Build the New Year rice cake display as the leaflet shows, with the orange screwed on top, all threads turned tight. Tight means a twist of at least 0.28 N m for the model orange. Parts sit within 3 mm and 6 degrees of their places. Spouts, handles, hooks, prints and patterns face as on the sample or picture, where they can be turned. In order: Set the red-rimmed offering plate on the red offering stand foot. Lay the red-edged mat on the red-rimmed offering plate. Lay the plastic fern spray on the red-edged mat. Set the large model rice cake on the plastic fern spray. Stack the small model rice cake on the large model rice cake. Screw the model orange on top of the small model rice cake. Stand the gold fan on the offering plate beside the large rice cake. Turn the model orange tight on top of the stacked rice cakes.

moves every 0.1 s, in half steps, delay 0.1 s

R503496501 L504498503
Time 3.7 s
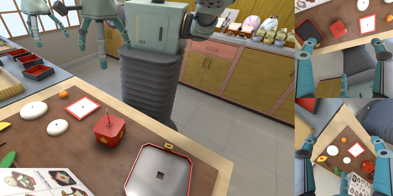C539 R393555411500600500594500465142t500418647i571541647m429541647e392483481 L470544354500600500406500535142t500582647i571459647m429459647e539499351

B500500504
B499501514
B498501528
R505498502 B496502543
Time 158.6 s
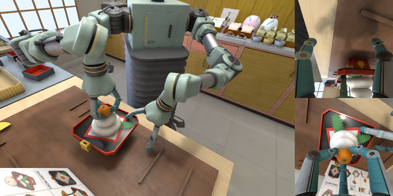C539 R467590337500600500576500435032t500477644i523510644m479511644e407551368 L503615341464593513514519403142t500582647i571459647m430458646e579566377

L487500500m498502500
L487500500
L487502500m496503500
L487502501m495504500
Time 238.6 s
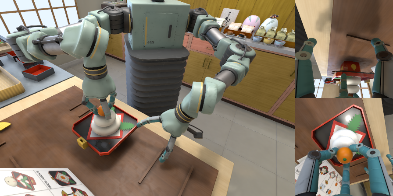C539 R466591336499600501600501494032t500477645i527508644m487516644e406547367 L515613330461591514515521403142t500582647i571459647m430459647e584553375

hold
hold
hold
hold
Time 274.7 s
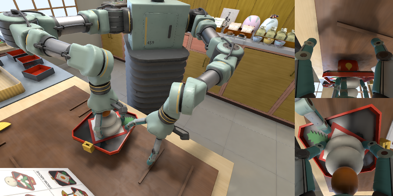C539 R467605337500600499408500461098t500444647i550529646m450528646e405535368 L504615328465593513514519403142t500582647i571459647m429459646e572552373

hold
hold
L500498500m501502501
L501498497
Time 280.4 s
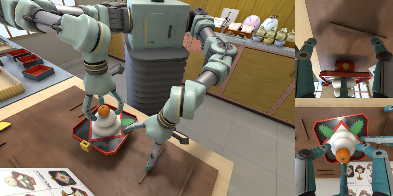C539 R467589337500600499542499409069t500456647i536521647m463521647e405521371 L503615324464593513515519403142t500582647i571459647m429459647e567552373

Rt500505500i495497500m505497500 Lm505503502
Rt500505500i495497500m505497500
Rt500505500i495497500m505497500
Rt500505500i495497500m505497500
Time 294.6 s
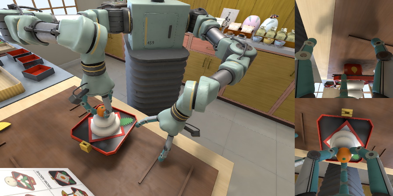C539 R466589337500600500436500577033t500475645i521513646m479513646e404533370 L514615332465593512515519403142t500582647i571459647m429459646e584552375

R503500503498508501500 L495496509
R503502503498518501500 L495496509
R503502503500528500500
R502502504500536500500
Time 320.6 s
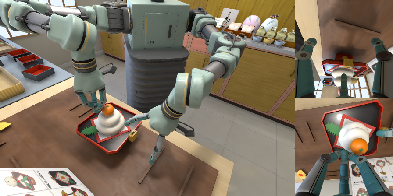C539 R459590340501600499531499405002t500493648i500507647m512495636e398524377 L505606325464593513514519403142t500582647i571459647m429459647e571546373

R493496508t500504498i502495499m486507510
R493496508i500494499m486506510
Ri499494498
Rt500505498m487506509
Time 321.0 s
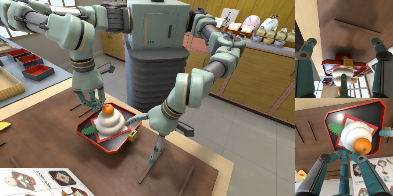C539 R457590341501600499531499405002t500493648i502507647m511495637e397524378 L505606325464593513514519403142t500582647i571459647m429459647e571546373

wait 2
Rt500504498
R501498502i500494498
R501500502
Ri499494498
Rm487505509
hold
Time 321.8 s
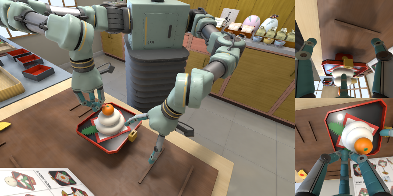C539 R457590341501600499531499405002t500493648i503507647m512496637e396524378 L505606325464593513514519403142t500582647i571459647m429459647e571546373

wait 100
R502484504500514500500t500503498i500496499m485506509
R503470503500530500500t500492500i509501501m476511511
R503454503500556500500t500478500i521508501m464519511
R505446502501580502500t500475499i526511499m461520509
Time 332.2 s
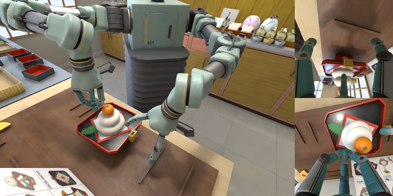C539 R457588341501600499525499403003t500491648i504508647m510497637e396524378 L505606325464593513514519403142t500582647i571459647m429459647e571546373

R512448501503606501500t500480498i520508498m472516503
R518456501503624501500i512505499m486508500
R525470497500636500500
R530484497500642500500
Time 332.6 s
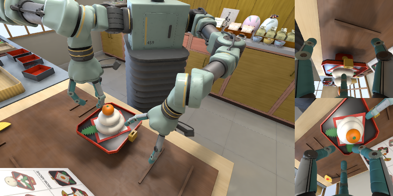C539 R458581341500600500474500403051t500466647i529517647m471517647e398522377 L505606325464593513514519403142t500582647i571459647m429459647e571546373

R532492498500644500500
R534496497499646498500
R534496497499646498500
R534498497497646499500
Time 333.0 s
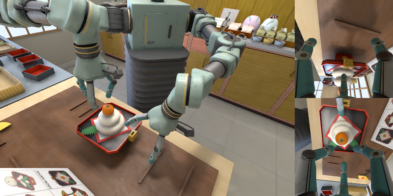C539 R463579341500600500413500451055t500464646i530518647m469518647e401523374 L505606325464593513514519403142t500582647i571459647m429459647e571546373

R532498498500646500500
R528498498500644500500
R526496499500644500500
R520496500500644500500
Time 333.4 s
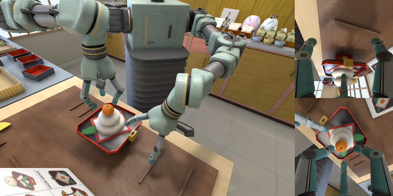C539 R468579340500600500404500529055t500464646i530518647m469518647e405526370 L505606325464593513514519403142t500582647i571459647m429459647e571546373

R513498500500646500500
R507498501499646498500
R503498503497646499500
R502498504498640501500
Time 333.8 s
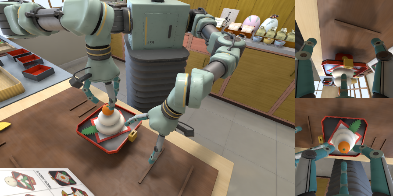C539 R470579339500600500455500589055t500464646i530518647m469518647e407529368 L505606325464593513514519403142t500582647i571459647m429459647e571546373

R502496504500622500500
R503498503500596500500
R503506503500560500500
R501516502500530500500
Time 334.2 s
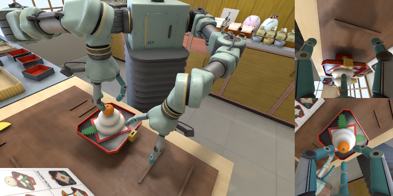C539 R470579339500600500524500597055t500464646i530518647m469518647e407533367 L505606325464593513514519403142t500582647i571459647m429459647e571546373

R502526504
R501534502
R501534502
R501534502
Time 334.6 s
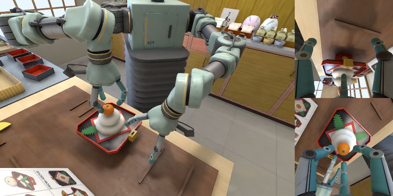C539 R470583339500600500537500593055t500464646i530518647m469518647e407536367 L505606325464593513514519403142t500582647i571459647m429459647e571546373

R502526504
R502518504
R502510504
hold
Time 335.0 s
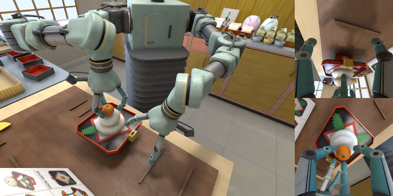C539 R470588339500600500537500593055t500464646i530518647m469518647e407539367 L505606325464593513514519403142t500582647i571459647m429459647e571546373

hold
hold
hold
R499496503t500505500i496497500m504497500
R498496501
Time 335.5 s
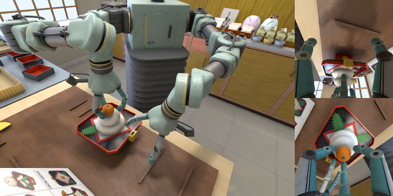C539 R470589339500600500537500593055t500464646i530518647m469518647e407539367 L505606325464593513514519403142t500582647i571459647m429459647e571546373

Ri496497500m504497500
Rt500505500i495497500m504498500
Ri495498500m504498500
Rt500505500i495498500m504498500
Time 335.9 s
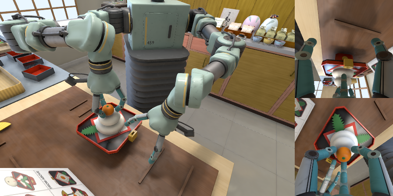C539 R470589339500600500537500593042t500471646i525514647m474514647e406539367 L505606325464593513514519403142t500582647i571459647m429459647e571546373

Rt500505500i495497500m504498500
Rt500499500i500499500m502499500
Rt500509496i488493494m512493495
Rt500519491i476486486m523487487
R501498502t500523490i472484483m527485484
Rt500518493i478487488m522488488
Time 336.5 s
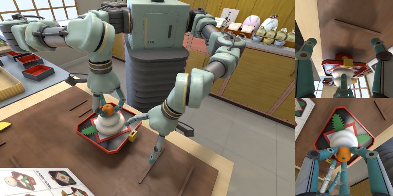C539 R470589339500600500537500593035t500474646i522512646m478513646e406539367 L505606325464593513514519403142t500582647i571459647m429459647e571546373

Rt500517493m521487489
Ri478487488
R502496504500510500500
R502496504500524500500
R502496504500542500500
R502496504500558500500t500519491i474487485m524485486
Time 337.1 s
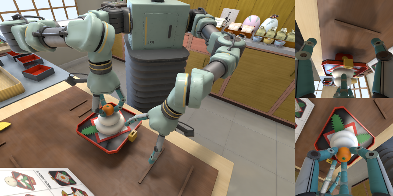C539 R470589339500600500540500591035t500475646i522512646m479513646e406539367 L505606325464593513514519403142t500582647i571459647m429459647e571546373

R501496502500568500500t500522490i471486483m526483484
R501496502500574500500t500524488i468484480m528481481
R501496502500574500500
R502496504500576500500
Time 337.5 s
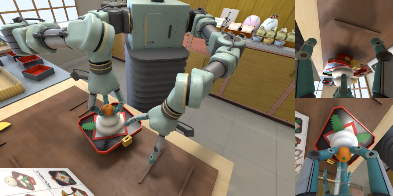C539 R470589339500600500569500573034t500475646i522512646m479513646e407541367 L505606325464593513514519403142t500582647i571459647m429459647e571546373

R502496504500576500500i468485480
R502496504500576500500
R503496503500576500500
R503496503500576500500
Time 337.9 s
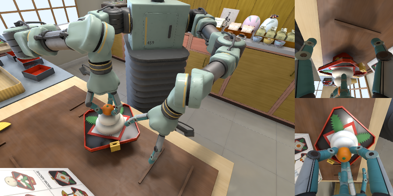C539 R470589339500600500592500538034t500475646i522512646m479513646e407544367 L505606325464593513514519403142t500582647i571459647m429459647e571546373

R503496503498572501500
R501496502498562501500i468485480m528480481
R501496502500548500500
hold
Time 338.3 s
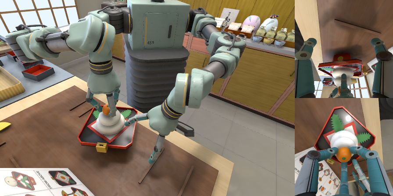C539 R470589339500600500600500499034t500475646i522512646m479513646e408546366 L505606325464593513514519403142t500582647i571459647m429459647e571546373

hold
hold
R502496504
hold
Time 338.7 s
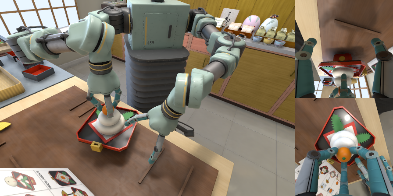C539 R470589339500600500599500487034t500475646i522512646m479513646e408547366 L505606325464593513514519403142t500582647i571459647m429459647e571546373

L505496502500498500500
L520498495500490500500
R502498504 L534500484500480500500
L542508467498472501500
R502500504 L539516456498470501500
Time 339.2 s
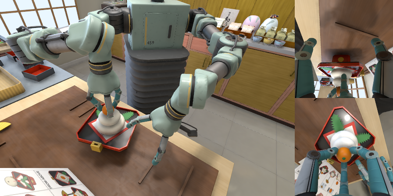C539 R470589339500600500599500488034t500475646i522512646m479513646e408547366 L508606323464593511520519404142t500582647i571459647m429459647e572546373

Ri467486480m528480481 L529526458500472500500
R502502504 L516532468500478500500
R502504504 L508534483
R502506504 L502532495
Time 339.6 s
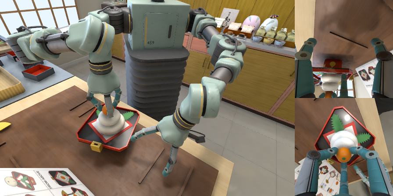C539 R470589339500600500599500488034t500475646i522512646m479513646e408547366 L512610316462593505534519408142t500582647i571459647m429459647e572548373

R502508504 L496524502
R502510504 L493514503
L489506505
R501510502500500500500 L490500507
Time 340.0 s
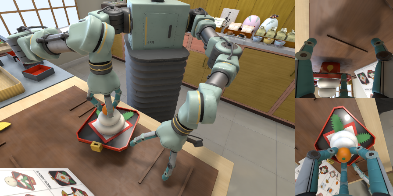C539 R470589339500600500599500488034t500475645i521512646m478513646e408547366 L511615316462593504535519408142t500582647i571459647m429459647e570551373

R501510502500494500500
R501508502500488500500
R501510502500480500500
R501510502501476502500
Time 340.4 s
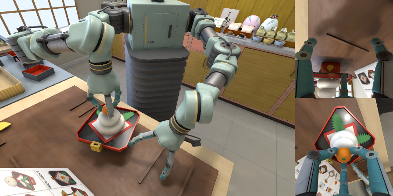C539 R470589339500600500600500492034t500475645i521513645m478512646e408547367 L510615316462593504536519408142t500582647i571459647m429460647e570552373

R501508502501474502500i470485482 Lm500499500
R501508502501472502500
R501508502500472500500i473483483m531482481
R501508502500474500500 Lm499498499
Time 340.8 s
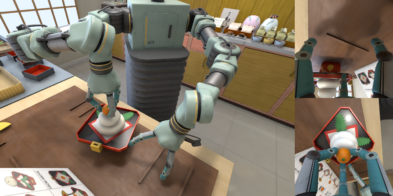C539 R470589339500600500600500506034t500475645i517515645m475510646e408546367 L510615316462593504536519408142t500582647i571459647m430460647e569552373

R502508499500480500500t500523489i476481484m533485481
R502508499
Ri478479484m535488481 Lm498498499
Lm497498499
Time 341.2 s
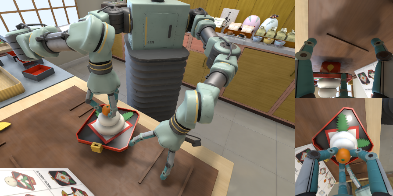C539 R470589339500600499599500515034t500475645i516516645m474509646e407546367 L510615316462593504536519408142t500582647i571459647m431460647e570552373

Ri479478485m536489481
Lm496498498
R502508504502496499500t500528485i475475479m541486474
R502510504502490499500t500529485i473474478m542486473 Lm495498498
R502510504503484501500t500529484m543486472
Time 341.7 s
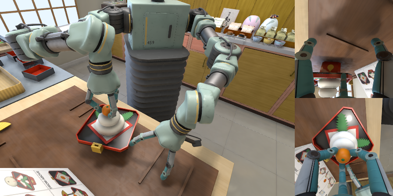C539 R470589339500600499599500515034t500475645i516515645m474509646e407546367 L510615316462592504535519408142t500582647i571459647m431459647e570552373

R502510504501478502500i474473477m542487473 Lm494498498
R502510504501476502500m543488473
R502510504502476499500i475471477 Lm493498497
R502508504502480499500
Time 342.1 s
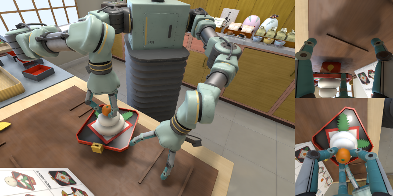C539 R470590339500600499597500523034t500475645i516516644m474508645e407545367 L511615316462592504535519408142t500582647i571459647m431459648e570552373

Rt499529484i476469478m544491473 Lm492498497
hold
Rt499529484i477468477m545492473 Lm491498496
Rt499529484i478467477m545493473 Lm490498496
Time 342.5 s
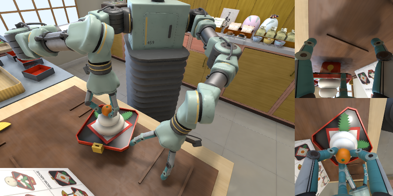C539 R469590339500600499596500528033t500475645i515516644m474507645e407545367 L511615316462592504535519408142t500582647i571459647m432459648e570552373

hold
R503510503501492502500t499531482i476466475m547492470 Lm489498495
R503510503501488502500t499533481i475465473m549492468 Lm489498495
R504512505501482502500t499533481i475464473 Lm488498495
